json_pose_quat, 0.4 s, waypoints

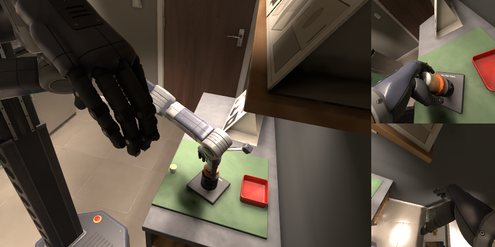R 548 -104 1421, 0 0 -100, 100 0 0, 96, tips 15 -12 123, 21 106 124, 4 106 125, -13 107 122, -28 104 102. L 529 333 942, 4 -2 -100, 53 -85 4, 70, tips 15 -4 125, 21 -89 125, 3 -89 125, -12 -90 122, -28 -91 108. Base. Camera 746 -267 1592, -40 70 -59, 84 53 6
{"right": {"position": [0.548, -0.104, 1.421], "rotation": [0.001, -0.707, -0.707, 0.002], "gripper": 0.096, "thumb": [0.015, -0.012, 0.123], "index": [0.021, 0.106, 0.124], "middle": [0.004, 0.106, 0.125], "ring": [-0.013, 0.107, 0.122], "little": [-0.028, 0.104, 0.102]}, "left": {"position": [0.529, 0.333, 0.942], "rotation": [0.014, 0.961, 0.274, 0.017], "gripper": 0.070, "thumb": [0.015, -0.004, 0.125], "index": [0.021, -0.089, 0.125], "middle": [0.003, -0.089, 0.125], "ring": [-0.012, -0.090, 0.122], "little": [-0.028, -0.091, 0.108]}, "base": [0.000, 0.000, 0.000]}

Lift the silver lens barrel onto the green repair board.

{"right": {"position": [0.546, -0.104, 1.421], "rotation": [0.000, -0.707, -0.707, 0.001]}, "left": {"position": [0.527, 0.335, 0.953], "rotation": [0.091, 0.986, 0.001, 0.138], "gripper": 0.071, "index": [0.021, -0.090, 0.125]}}
